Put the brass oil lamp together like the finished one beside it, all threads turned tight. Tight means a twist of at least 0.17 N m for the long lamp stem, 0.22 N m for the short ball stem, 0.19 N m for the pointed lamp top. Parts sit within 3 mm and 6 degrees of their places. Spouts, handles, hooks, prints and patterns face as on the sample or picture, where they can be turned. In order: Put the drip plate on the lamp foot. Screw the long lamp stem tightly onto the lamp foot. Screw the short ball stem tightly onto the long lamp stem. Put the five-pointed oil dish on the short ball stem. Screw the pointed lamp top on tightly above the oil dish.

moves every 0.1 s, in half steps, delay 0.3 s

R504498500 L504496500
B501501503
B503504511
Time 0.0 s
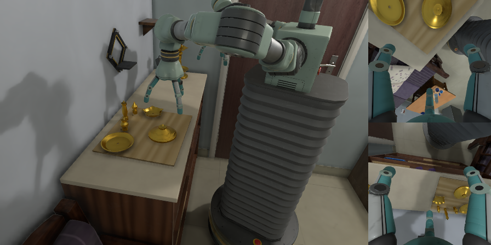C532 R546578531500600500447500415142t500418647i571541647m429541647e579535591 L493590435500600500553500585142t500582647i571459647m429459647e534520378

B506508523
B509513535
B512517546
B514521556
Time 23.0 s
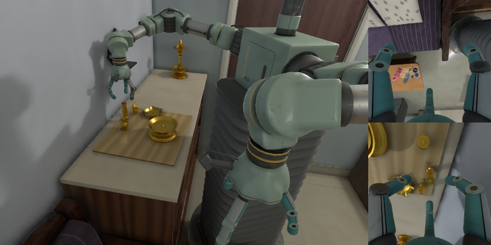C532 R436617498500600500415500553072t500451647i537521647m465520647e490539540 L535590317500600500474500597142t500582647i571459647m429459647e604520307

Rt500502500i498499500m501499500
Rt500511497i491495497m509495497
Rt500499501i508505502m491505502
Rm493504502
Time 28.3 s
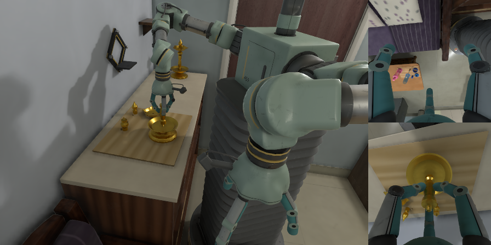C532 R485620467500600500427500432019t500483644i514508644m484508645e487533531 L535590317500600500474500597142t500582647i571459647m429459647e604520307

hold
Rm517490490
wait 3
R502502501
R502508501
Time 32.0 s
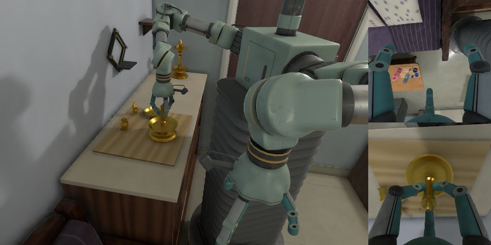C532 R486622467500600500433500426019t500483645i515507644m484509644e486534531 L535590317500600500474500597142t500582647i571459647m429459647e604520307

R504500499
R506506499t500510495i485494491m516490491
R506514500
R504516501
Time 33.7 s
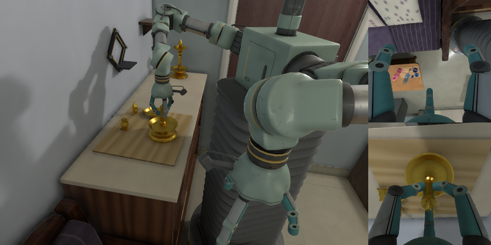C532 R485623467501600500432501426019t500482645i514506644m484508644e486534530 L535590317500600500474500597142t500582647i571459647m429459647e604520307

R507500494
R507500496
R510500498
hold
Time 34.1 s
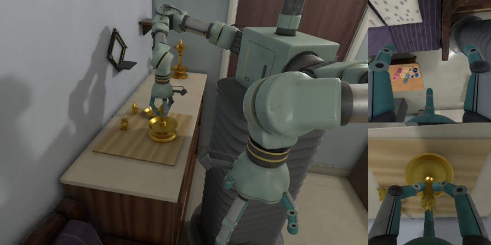C532 R485623467500600500432500427019t500482645i514506644m483507644e486534530 L535590317500600500474500597142t500582647i571459647m429459647e604520307

R512500499
R511500501i488494493m518493491
R511500503
R512500505
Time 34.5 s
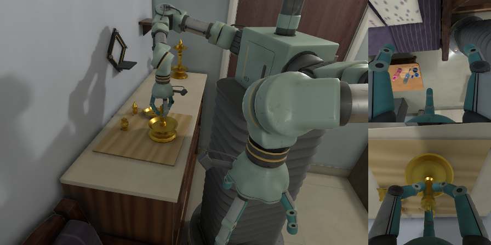C532 R485623466500600500432500426019t500482645i513507644m482507645e486534530 L535590317500600500474500597142t500582647i571459647m429459647e604520307

R510500506
R508500506
R506500507i488491492
R504500507
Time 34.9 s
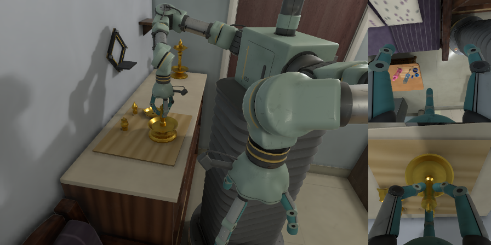C532 R485623467500600500432500426019t500483644i513508644m482508645e486534531 L535590317500600500474500597142t500582647i571459647m429459647e604520307

R502500508
R500500508
R500500506
R499500504i485492491m516490490
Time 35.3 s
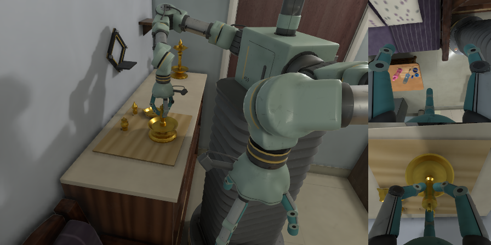C532 R485623467500600500433500426019t500483644i514508644m483509645e486534531 L535591317500600500474500597142t500582647i571459647m429459647e604520307

R499500502
R502500500
R504502499i484493491m515490491
R506508499
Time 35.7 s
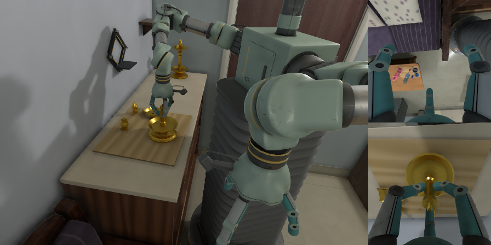C532 R485623467500600500433500426018t500483644i515507644m485509644e486534531 L535591317500600500474500597142t500582647i571459647m429459647e604520307

R506514500
hold
hold
hold
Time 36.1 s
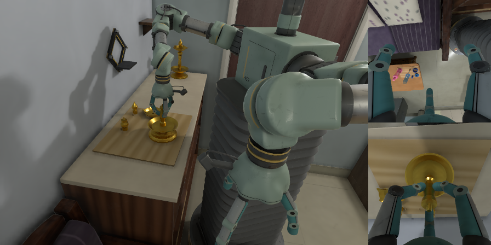C532 R485623467500600500432500426018t500483644i514507644m484508644e486534531 L535590317500600500474500597142t500582647i571459647m429459647e604520307

Ri486494493m516491492
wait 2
R501502504500512498500
R499494504500528498500t500508496i488495494m514492493
R499494504500568500500
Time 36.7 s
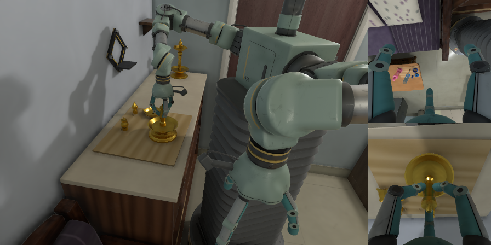C532 R485623467500600500432500426018t500483644i514507643m483508644e486534531 L535590317500600500474500597142t500582647i571459647m429459647e604520307

R499494504500604500500t500508497m513492494
R501496504500632500500
R501496504500642500500i488496494
R501496504500646500500
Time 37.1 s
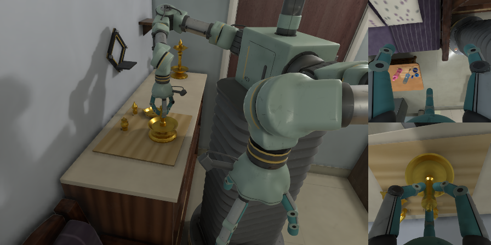C532 R485623467500600500423500436019t500482644i514507644m484508644e486535531 L535591317500600500474500597142t500582647i571459647m429459647e604520307

R501496504500648502500
R503496503500648502500
R502496501500648500500
R502496501500648500500
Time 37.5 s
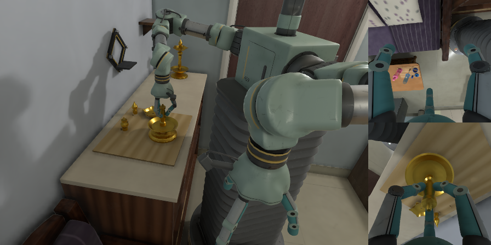C532 R485623467501600500400501507019t500482645i515507644m484508645e486540533 L535590317500600500474500597142t500582647i571459647m429459647e604520307

R502496501500648500500e500530508
R503498503500648500500
R502496501500646502500
R502498501500646500500
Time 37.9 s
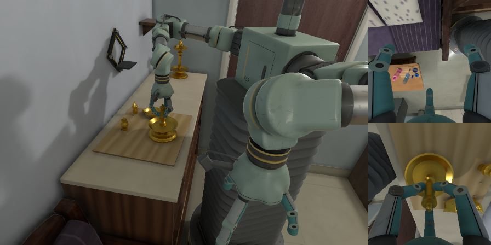C532 R485623467501600500439500579019t500482645i515508644m484508645e486546535 L535591317500600500474500597142t500582647i571459647m429459647e604520307

R502496501500646500500
R502498501500648500500t500507497m511491494
R502496501500648500500
R502498501502648500500
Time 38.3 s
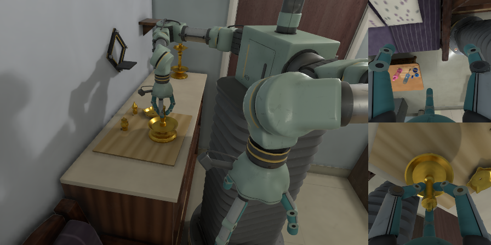C532 R485623467500600500517500599019t500483645i515508644m484509645e487551536 L535590317500600500474500597142t500582647i571459647m429459647e604519307

R502496500502648500500
R502498500502648500500
R502498500500646502500e501534498
R502498500500646502500
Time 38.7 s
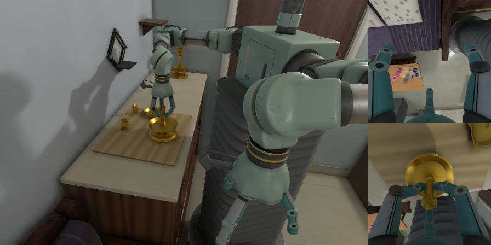C532 R485623467500600500585500553019t500482645i514508644m484508645e487557538 L535590317500600500474500597142t500582647i571459647m429459647e604519307

R502498500500646502500
R500496500500648500500
R500496500500648500500
R500498500500648500500
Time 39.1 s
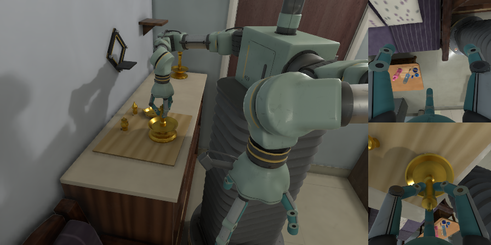C532 R485623467500600500596500473019t500482645i515508644m484508645e488563538 L535591317500600500474500597142t500582647i571459647m429459647e604520307

R500500500500640500500t500506497i491497495m509494495
R500500500500604500500t500502499i497499499m503498499
R500500500500560500500t500499500i501500500m499500500
R500506502500512500500t500498500i502501500m498501500
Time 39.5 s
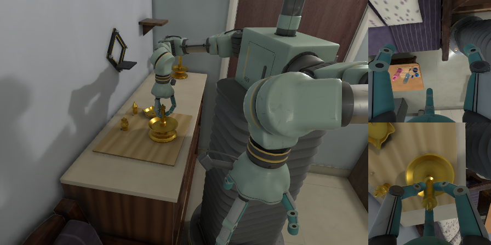C532 R485623467500600500535500406019t500482645i515508644m484508645e489572537 L535590317500600500474500597142t500582647i571459647m429459647e604520307

R500514502500482500500t500497500i502502500m497502500
R500514502500476500500t500496500i503503500m496502500
R500510502t500492501i507506501m494504501
Ri507506502
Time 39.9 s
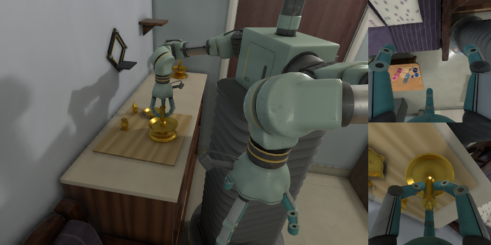C532 R485623467500600500502500400023t500480645i517508644m482509645e490574537 L535590317500600500474500597142t500582647i571459647m429459647e604520307

Ri505504502m496503501
hold
hold
R502498501500454500500
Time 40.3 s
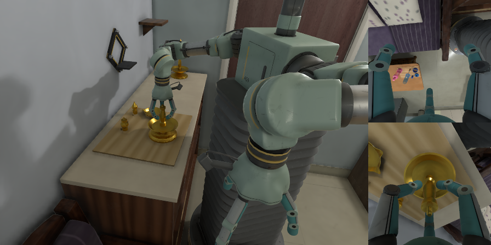C532 R485625467500600500511500401036t500473646i522513645m477512646e490574537 L535591317500600500474500597142t500582647i571459647m429459647e604520307

R502498501500408500500
R500498502500370500500
R501498504500360500500
R503498503498358500500
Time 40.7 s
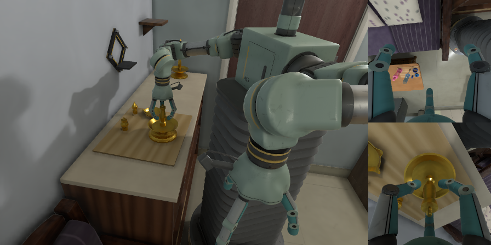C532 R485625467500600500515500401041t500472646i525514647m475514646e490574537 L535590317500600500474500597142t500582647i571459647m429459647e604520307

R503498503498358500500
R502498501498356500500
R500498502500356500500
R500496502500356500500
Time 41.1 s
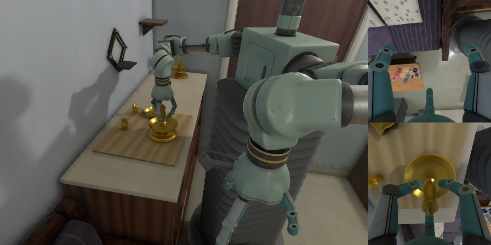C532 R485625467500600500579500438041t500472646i525514647m475514646e488568537 L535591317500600500474500597142t500582647i571459647m429459647e604520307

R502496501500358500500
R502496501500358500500
R502498501500356500500
R503498503500356500500
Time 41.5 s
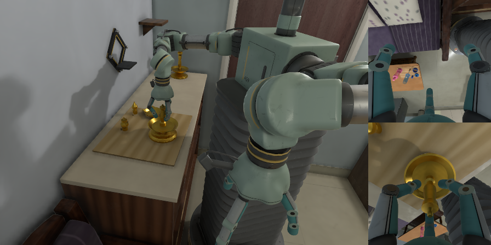C532 R485625467500600500599500515041t500472646i525514647m475514646e487561537 L535590317500600500474500597142t500582647i571459647m429459647e604520307

R501498504498356500500
R501498504498358499500
R500498502500358498500
R500498502500356500500
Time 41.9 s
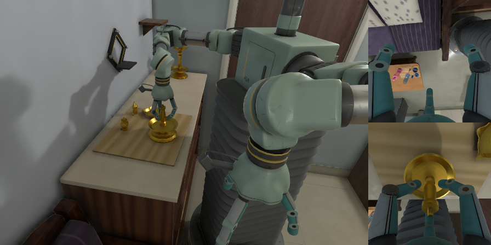C532 R485625467500600500557500582041t500472646i525514647m475514646e487555536 L535590317500600500474500597142t500582647i571459647m429459647e604520307

R502498501500356500500e495460489
R502498501498356500500
R502498501498356500500
R502498501498356500500
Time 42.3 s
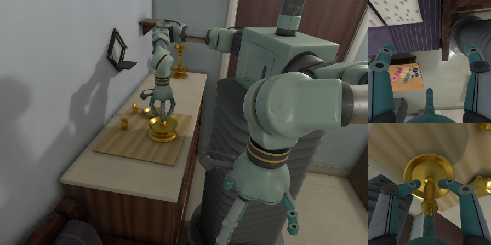C532 R485625467501600500480500598041t500472646i525514647m475514646e486550535 L535590317500600500474500597142t500582647i571459647m429459647e604520307

R503498503500356500500
R501496504500358500500
R501498504500358500500t500503500i497498500m503499500
R500498502500358500500t500511500i490494500m510495500
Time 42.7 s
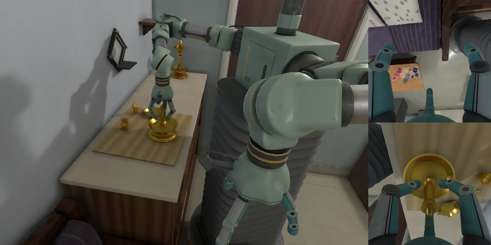C532 R485625467500600500415500553041t500472646i525514647m475514646e486543534 L535591317500600500474500597142t500582647i571459647m429459647e604520307

R502498501500364500500
R502498501500404500500t500503499i495497498m505497498
R500498502500456500500t500506497i491495495m509495495
R500498502500530500500t500511495i486492492m515492492
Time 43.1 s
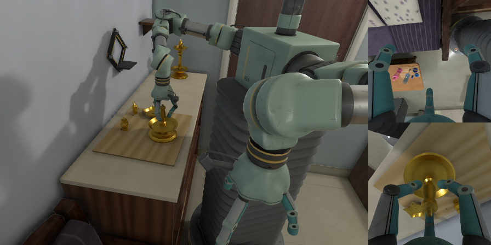C532 R485625467500600500403500475034t500476646i522513647m478512646e486538532 L535591317500600500474500597142t500582647i571459647m429459647e604520307

R500498502500588500500t500511495
R501496504500628500500m514492493
R503498503500644500500
R502496501500648500500m513492493
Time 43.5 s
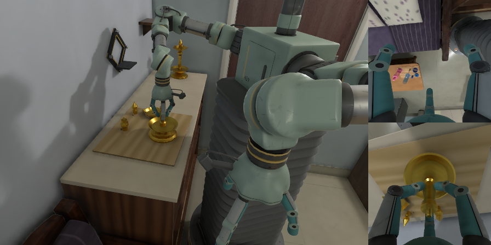C532 R485625467500600500419500442022t500480646i516509645m483509645e485536530 L535591317500600500474500597142t500582647i571459647m429459647e604520307

R502498501500648500500
R502498501500646502500e501526510
R502498501500646502500
R502496501500646502500
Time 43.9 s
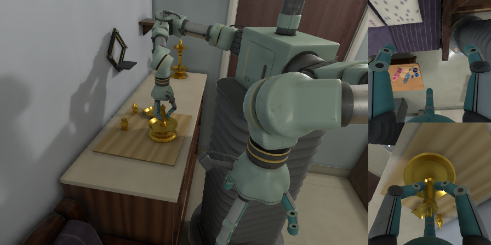C532 R485625467501600500401500513022t500481645i516509645m484509645e486541533 L535590317500600500474500597142t500582647i571459647m429459647e604520307

R502496501500648500500
R502498501500648500500
R500498502500648500500
R500498502500648500500
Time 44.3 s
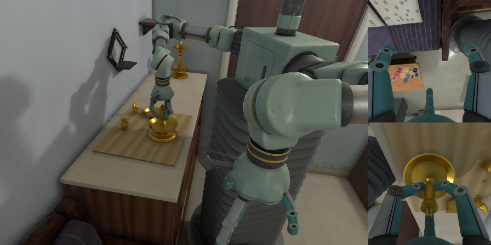C532 R485626467500600500443500582022t500481645i516509645m484509645e486546534 L535591317500600500474500597142t500582647i571459647m429459647e604520307

R500496502500646500500
R502496501500646500500
R502498501500646500500
R500498502500648500500
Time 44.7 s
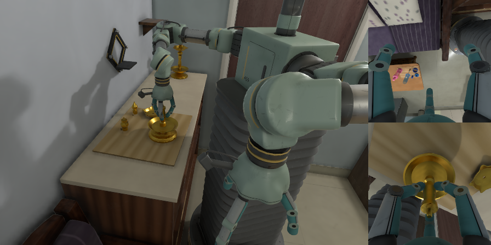C532 R485626467500600500523500597022t500481645i516509645m484509645e486552536 L535590317500600500474500597142t500582647i571459647m429459647e604520307

R500498502500648500500
R500496502502648500500
R500498502502646500500
R500498502502646500500
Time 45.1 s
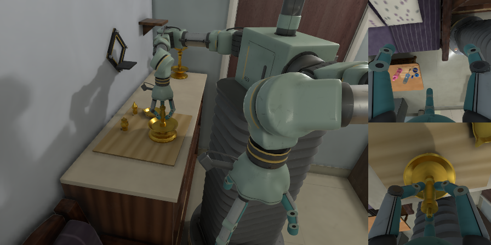C532 R485626467500600500587500549022t500481645i516509645m484509645e487559537 L535590317500600500474500597142t500582647i571459647m429459647e604520307

R500498502500646502500i487492493m513491493
R500496502500648502500
R500498502500648500500
R500498502500648500500
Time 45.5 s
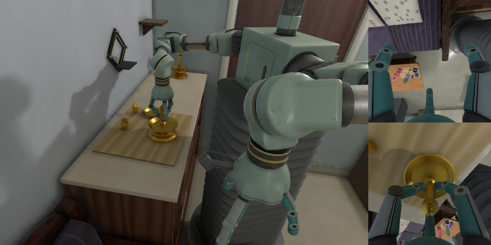C532 R485626467501600500595499469022t500481645i516509645m484510645e488565538 L535590317500600500474500597142t500582647i571459647m429459647e604520307

R500498502500646500500
R500496502500646500500
R500496502500640500500t500508497i489495495m509493495
R500498502500604500500t500503499i496498499m503498499
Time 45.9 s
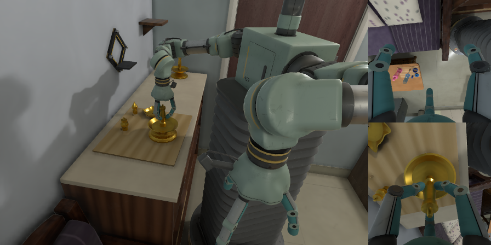C532 R485626467500600500540500408022t500481645i517509646m484510645e490573537 L535590317500600500474500597142t500582647i571459647m429459647e604520307

R502498501500562500500t500499500i501501500m499501500
Rt500498500i502501500m498501500
R502498501500508500500t500497500i502502500m497502500
Rt500496500i503502500m496502500
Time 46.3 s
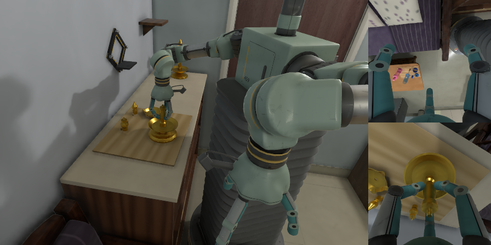C532 R485626467500600500464500407023t500480646i517509646m484509646e491579536 L535590317500600500474500597142t500582647i571459647m429459647e604520307

Rt500494500i505504500m494503500
hold
Rt500497501i504503501m496502501
R503498503500474500500
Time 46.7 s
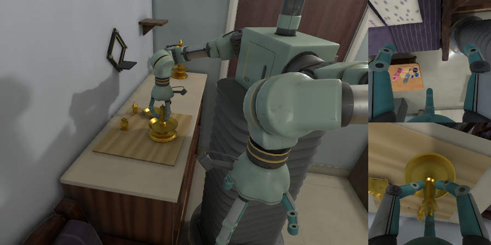C532 R485626467500600500454500411029t500477646i520510646m481511646e491580536 L535590317500600500474500597142t500582647i571459647m429459647e604520307

R503498503500432500500
R501498504500390500500
R500498502500366500500
R500498502500356500500
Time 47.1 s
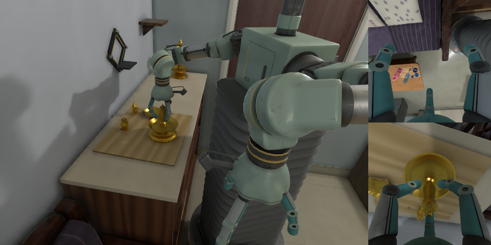C532 R485626467500600500456500410040t500472647i524514647m476514646e491580536 L535590317500600500474500597142t500582647i571459647m429459647e604520307

R502498501498354500500
R502498501498354500500
R503498503498354500500
R501498504500356500500
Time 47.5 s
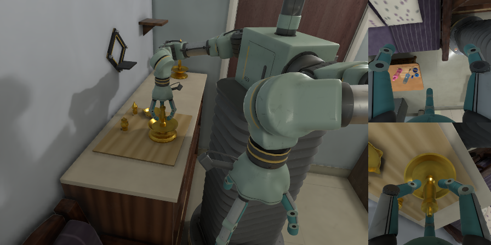C532 R485626467500600500521500402041t500472647i525514647m476514647e490574537 L535590317500600500474500597142t500582647i571459647m429459647e604520307

R501496504500354500500
R500496502500356500500
R502498501500354500500
R502498501500354500500
